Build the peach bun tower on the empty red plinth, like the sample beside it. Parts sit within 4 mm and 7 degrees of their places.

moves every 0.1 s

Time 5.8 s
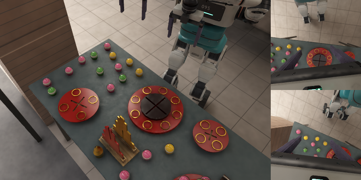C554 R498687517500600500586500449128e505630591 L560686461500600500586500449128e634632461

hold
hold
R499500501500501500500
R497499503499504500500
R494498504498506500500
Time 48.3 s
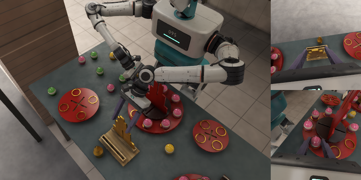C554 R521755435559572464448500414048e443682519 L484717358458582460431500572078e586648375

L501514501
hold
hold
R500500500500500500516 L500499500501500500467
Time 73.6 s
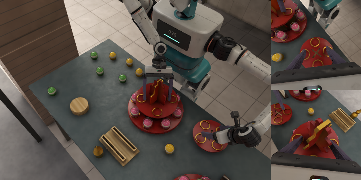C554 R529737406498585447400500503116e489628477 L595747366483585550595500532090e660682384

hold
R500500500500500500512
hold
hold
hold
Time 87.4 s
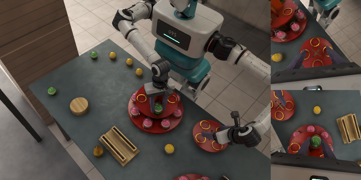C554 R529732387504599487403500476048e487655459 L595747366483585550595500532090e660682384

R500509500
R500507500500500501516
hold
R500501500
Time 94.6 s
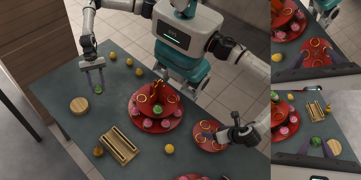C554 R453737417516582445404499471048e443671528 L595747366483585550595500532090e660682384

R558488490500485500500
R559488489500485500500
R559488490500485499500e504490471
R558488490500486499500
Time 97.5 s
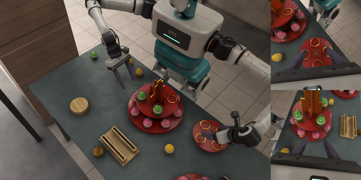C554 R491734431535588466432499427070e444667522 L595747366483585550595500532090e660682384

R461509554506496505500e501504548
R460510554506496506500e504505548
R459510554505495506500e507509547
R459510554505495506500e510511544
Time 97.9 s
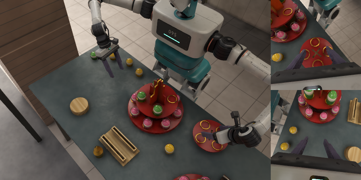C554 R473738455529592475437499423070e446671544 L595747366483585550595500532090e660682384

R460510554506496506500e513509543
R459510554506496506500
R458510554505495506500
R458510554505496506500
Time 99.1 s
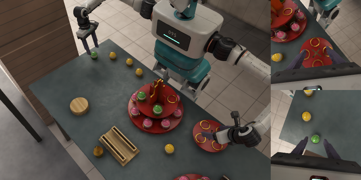C554 R434748509513599492448500414070e464683578 L595747366483585550595500532090e660682384

hold
R499514500
R499528500
R500532500
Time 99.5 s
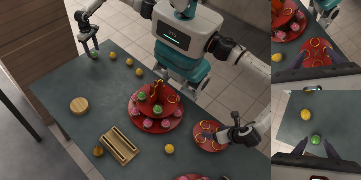C554 R433756509513599493448500414070e464683578 L595747366483585550595500532090e660682384

R500528500500501501500
R500516500
R500505500
hold
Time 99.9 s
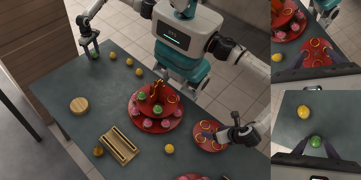C554 R433762509512599493448500415070e464684577 L595747366483585550595500532090e660682384

R500500500500500500476
hold
hold
hold
hold
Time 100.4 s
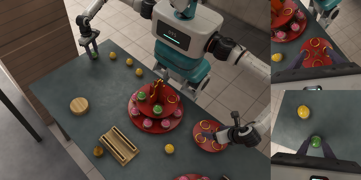C554 R433762509512599493448500415049e464684577 L595747366483585550595500532090e660682384

hold
hold
R500500500500500500496
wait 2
R504488497
R510476492500499500500
R526472480500498500500
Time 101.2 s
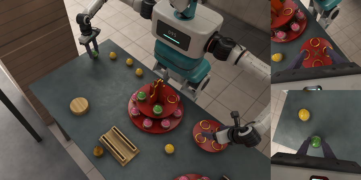C554 R435756507511599493448500415049e464683578 L595747366483585550595500532090e660682384

R541474469500497500500
R549476464500497499500
R551477462500497499500e483487477
R551477462500497499500e480482470
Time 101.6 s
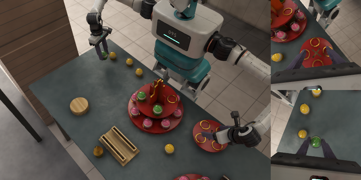C554 R456745492511599494452500412049e458680571 L595747366483585550595500532090e660682384

R551477462499497499500e479478464
R552478463499497499500
R552478463499497498500
R552478462499497498500
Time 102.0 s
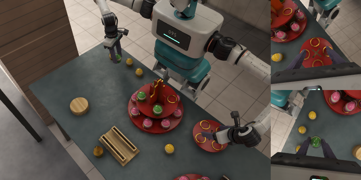C554 R478735475512599494456500410049e448669551 L595747366483585550595500532090e660682384

R553478462500497498500e490470438
R553478462500497498500e498467435
R552477461499497499500e506468435
R551477461499497499500e513471437
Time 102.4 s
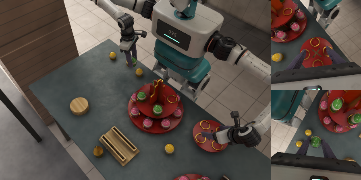C554 R501726459512599495461500408049e447655522 L595747366483585550595500532090e660682384

R552477461499497498500e520474439
R553478461499497498500e526477441
R554482461498497498500e531481444
R555487461498497498500e535487446
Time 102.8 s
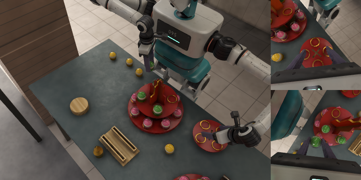C554 R524717442514599495465500406049e459644495 L595747366483585550595500532090e660682384

R555493459499496498500e539492448
R550502454499496498500
R543511450499497499500
R529522447499498500500
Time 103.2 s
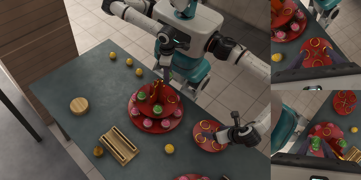C554 R546717423515599497470501404049e477644472 L595747366483585550595500532090e660682384

R517531449499499501500
R507533464499499501500
R501528480
R499516491
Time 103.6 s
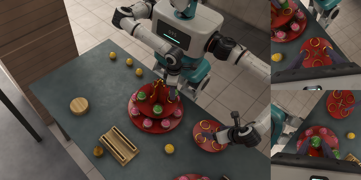C554 R550730408513599497472501404049e487653460 L595747366483585550595500532090e660682384

R499505497
hold
hold
R500505500
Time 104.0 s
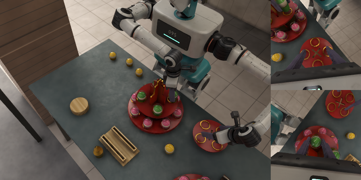C554 R550732407513599496472500404049e486654460 L595747366483585550595500532090e660682384

R500510500 L500502500
R501510500499500501500 L500513500
R500507500 L500522500
R500503500500500500500 L500516500
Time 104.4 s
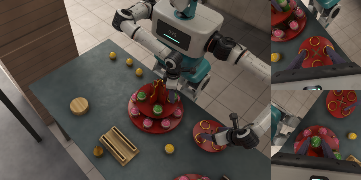C554 R550735407513599496472499404049e487655460 L595751366483585550595500532090e659682384

hold
hold
R500500499500500500515 L500502500500500500466
hold
hold
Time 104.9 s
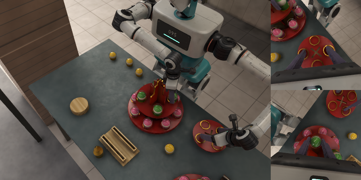C554 R550736407513599496472500404057e487655460 L595753366483585551595500532090e659682383

hold
hold
hold
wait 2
R500485500 L497486502500501500500
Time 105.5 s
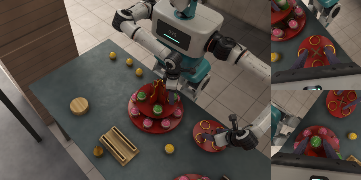C554 R550736407513599496472500404064e487655460 L595753366483585550595500532071e659682383

R500469503e501482507 L492469505500502500500
R499461515500497500500 L480456512500503500500
R498461529500494501506 L468451518501504500500
R492470542500493500500e493488510 L463450520501505500500e480490485
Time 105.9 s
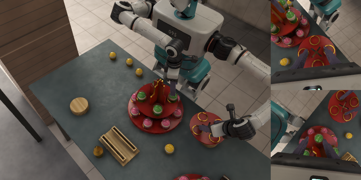C554 R550720414513599496476499403064e484646465 L587736370485585551596500528071e656681381

R485482553501493499500e468487531 L462450521501506501500
R476493557500495497500 L462450521500505501500
R470501556500497497500 L462452522501505500500
R464509551500499496500 L462453522501505500500
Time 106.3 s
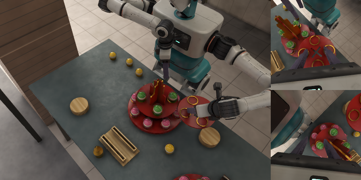C554 R542715435515599496483499401070e468643482 L572716379489585552598500521071e644674373

R459514545501501495500 L461454522502505501500
R456518541501502495500e459524560 L459457526502506501500e457477488
R454520539501503495500e465527567 L456462529502506501500e454476492
R454520539500502495500e473532573 L454472533501507500500e452477495
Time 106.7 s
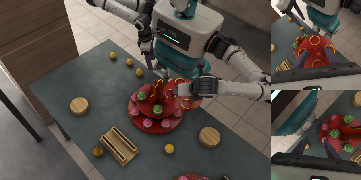C554 R522723456523597495481499402070e449654509 L551694392494583555599500511071e625664368

R455520540500502496500 L454483537499508500500
R456520541500502496500 L456492537498507501500
R456519540500501496500 L461498533499506501500
R456520540500502496500 L475509521500504501500
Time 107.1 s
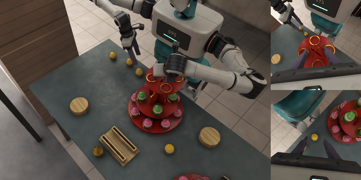C554 R502731474530595492479499402070e446670545 L532690408501585553600499499071e603657368

R456520540500502496500 L490517508
R456520540500502496500 L498512501
R456520540500503496500 L500504499500500500500
R456521541500503496500
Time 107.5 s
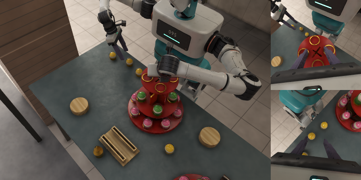C554 R485738489536593490475499403070e461681574 L529694410501584554600500498071e600659368

R457520540500502496500
R464516534500502497500e520507519
R472513526500501498500e512506511 Le502496501
R484507514
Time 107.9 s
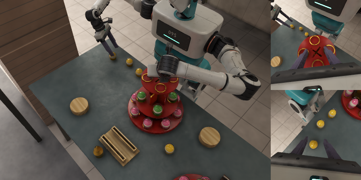C554 R467747507542590487472499404070e470684584 L530695410501584554600500498071e600659368

hold
hold
hold
L500501500
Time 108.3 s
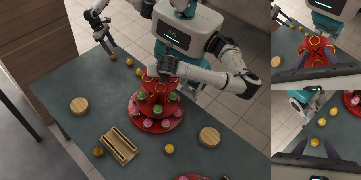C554 R466747508542590487472499404070e471684584 L529695410501584554600500498071e601658368

L500503500
L500505499
L500505499
L500504500
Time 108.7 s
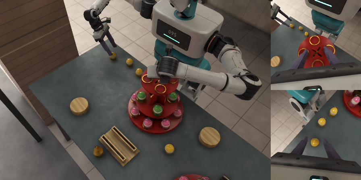C554 R466747508542590487472499404070e470684584 L529697410501584554600500498071e601659368

L500504501
hold
L500501500
hold
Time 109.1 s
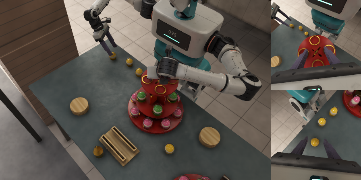C554 R466747508542590487472499404070e470684584 L529698410501584553600500498071e601660368

hold
L500509500
L500519500
L500524500
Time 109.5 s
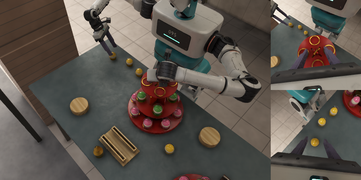C554 R466747508542590487472499404070e470684584 L529702410502584554600500498071e601662367

R500503500 L500525500
R499515501501501500500 L500524500
R499527501 L500524500
R500531500 L500521500
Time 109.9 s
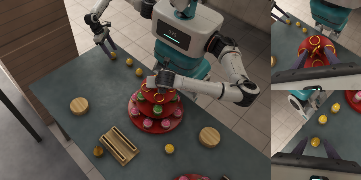C554 R466755508542590488471500404070e470684583 L529714410501584554600500498071e602667366

R500528500 L500516500e503504499
R500516501 L500508499
R499505501
L500501500499500500500
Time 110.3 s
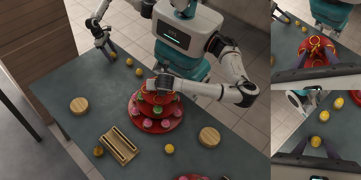C554 R466761508542590488471500404070e469683582 L529717410501584554600500498071e603668366

hold
R500500500501500500476 L500501500499500500517
hold
hold
hold
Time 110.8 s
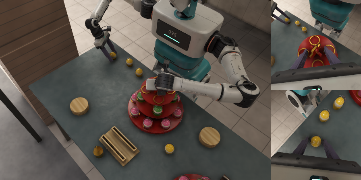C554 R466761508542590488471501404053e468683582 L529717410501585553600500498081e603668366

hold
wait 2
R500500499500500500496
hold
hold
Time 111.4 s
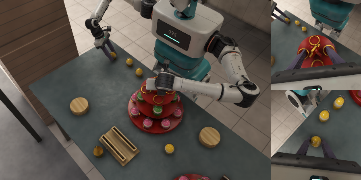C554 R466761508542590488471501404049e468683582 L529717410501585553600500498088e603668366

hold
R502488497 L500491496
R506476492500502500500 L501483490500499500500
R515472479500507500500 L502487474499498500500
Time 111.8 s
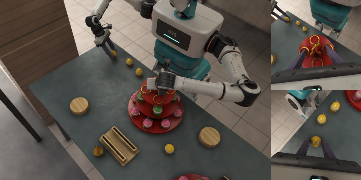C554 R468755505541590487468501405049e469683582 L530713406501585553600500499088e603667366

R524472465500512500500 L503496458499497500481
R529473458500514500500 L505504447499496500500
R531474457499514500500 L507511443498496500500e506504499
R531474457499514499500 L510521445497498500500e505506499
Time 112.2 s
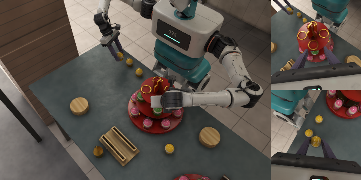C554 R479744489537591480452501412049e463682577 L531715386498586551600500504069e606668365

R531474457499514499500 L513530449497500500500e504509499
R531474456499515499500 L514538453497501500500
R532475456499515500500e476480458 L515542457496502500500
R532476457500515499500 L515543460496503500500
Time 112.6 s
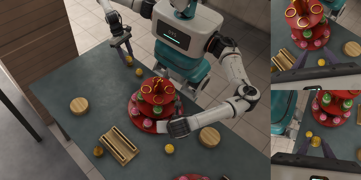C554 R493733470531591473434500425049e452676561 L537730365498588548600501503069e606674365

R532475457500515499500 L514542462496504500500
R532475457499515499500 L511536469496503500500
R532476457498516499500 L508527477497502499500
R533476458499516499500 L505515487
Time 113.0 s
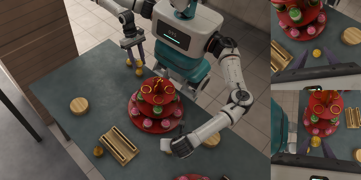C554 R507722451525591466418501442049e446662534 L543746351501590545600500498069e603680364

R533476458499516499500e512460438
R533478458499516499500e520460441
R532479458499516500500e526464445
R530482459499515500500e530470450
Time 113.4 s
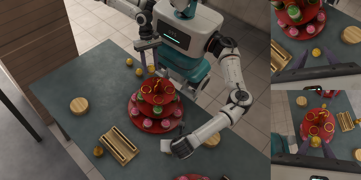C554 R522712432516591461407501464049e454645507 L543747350501590544600500498069e603680364

R527488463498513499500e530477459
R517499475498508499500
R507508488499504500500
R501507496
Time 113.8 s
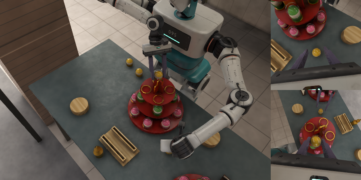C554 R530712421510590458403500477049e463639493 L543747350501590544600500498069e603680364

hold
hold
hold
R499505499 L499514500
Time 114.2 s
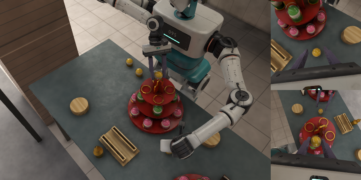C554 R530712421510590458403500477049e463639493 L543748350501590544600500498069e603680364

R499509499499499500500 L499528500
R499509500 L500533500
R500506500 L500529500
R500503500 L500517500
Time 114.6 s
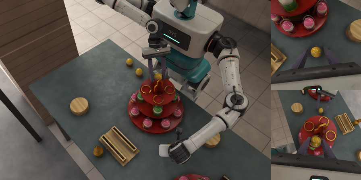C554 R530715421511590457403500476049e462641493 L543761350501590544600500498069e601686365

hold
R500500501 L499500500499500501500
R500500501500500500515 L499500500499500501476
R500500500
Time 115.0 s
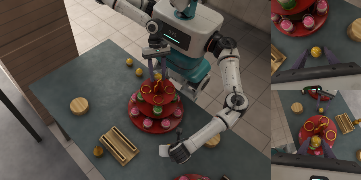C554 R530716421511590457403500476049e462641493 L543761350500590543600501498069e601687365

hold
hold
hold
hold
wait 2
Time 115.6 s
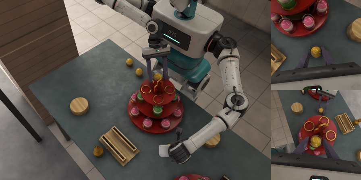C554 R530716421511590457403500476064e462641493 L543761350500590543600501498048e602687365

R499492502500499500500 L500485502
R498486506499497500500 L498470506
R494493517498490499500 L493458517
R489505529497482498506 L490453528500501500500e509475500
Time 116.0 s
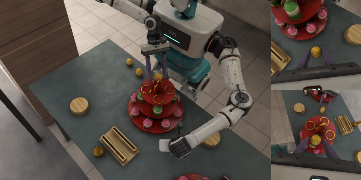C554 R529712423513589457404500472064e459642498 L542753352500590543600501498048e604682364

R483513537496477498500 L488451532e507474501
R479516542495474498500 L487451533499501499500e502478502
R478518543496473497500 L487451534
R477520543497472496500 L486452536500499500500
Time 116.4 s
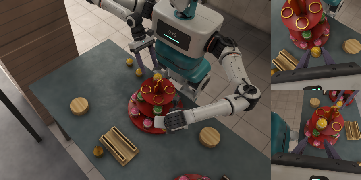C554 R520719442534585460424500436070e445661524 L536728368501591541600500496048e606671365

R477521543497472496500 L486456539
R478522543497472496500 L488461542501499500500
R478522543497471496500e509521542 L489470545502500500500
R478522544498471496500 L491481543503501500500
